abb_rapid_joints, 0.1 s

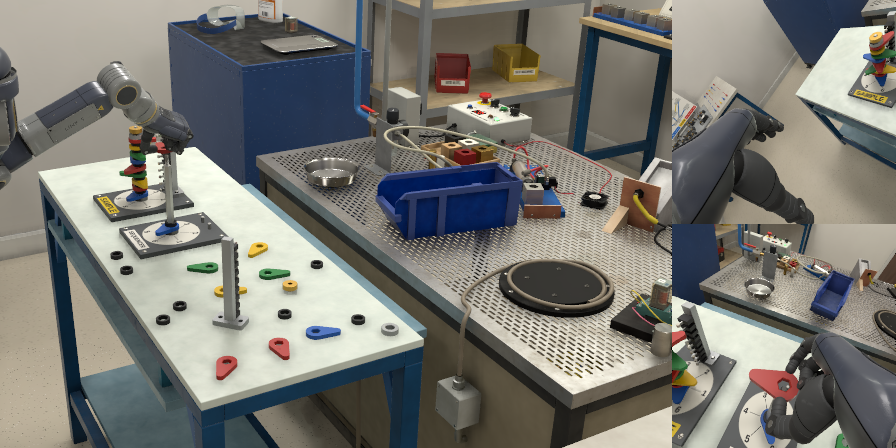R joints -18 55 66 97 -35 -75 9, 546 -430 199, 36 18 -91, 44 -90 0, 19, tips 17 23 106, 17 70 108, 6 44 66, -10 42 59, -21 41 53. L joints 7 105 -81 89 -112 94 -100, 491 -50 342, 0 0 -100, -100 0 0, 96, tips 15 12 123, 21 -106 124, 4 -106 125, -13 -107 122, -28 -104 102. Torso joints 648. Base. Camera -1335 -691 886, 91 -5 -41, -5 -100 2
T_ROB_R: MoveAbsJ [-17.8,54.8,66.1,97.4,-34.9,-75.1,9.4], vmax, fine, tool0;
T_ROB_R: g_MoveTo 18.9;
T_ROB_R: Set_thumb [17.2,23.1,106.4];
T_ROB_R: Set_index [16.9,69.7,107.9];
T_ROB_R: Set_middle [6.2,44.4,65.8];
T_ROB_R: Set_ring [-10.3,41.8,58.7];
T_ROB_R: Set_little [-21.5,40.9,53.4];
T_ROB_L: MoveAbsJ [6.6,105.3,-80.8,88.8,-111.7,94.2,-99.7], vmax, fine, tool0;
T_ROB_L: g_MoveTo 96.0;
T_ROB_L: Set_thumb [15.0,12.0,123.1];
T_ROB_L: Set_index [21.1,-105.6,124.2];
T_ROB_L: Set_middle [3.9,-106.2,125.3];
T_ROB_L: Set_ring [-12.6,-106.9,121.5];
T_ROB_L: Set_little [-28.2,-104.4,102.2];
Set_torso [648.0];
Set_base [0.0,0.0,0.0];

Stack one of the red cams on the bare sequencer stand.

T_ROB_R: MoveAbsJ [-18.0,54.1,66.6,97.1,-34.8,-74.2,10.2], vmax, fine, tool0;
T_ROB_R: g_MoveTo 15.0;
T_ROB_R: Set_thumb [17.1,25.1,105.4];
T_ROB_R: Set_index [17.9,65.5,106.6];
T_ROB_R: Set_middle [6.2,44.5,65.7];
T_ROB_R: Set_ring [-9.6,41.4,59.3];
T_ROB_R: Set_little [-21.1,40.8,53.4];
Set_base [0.1,0.2,0.0];
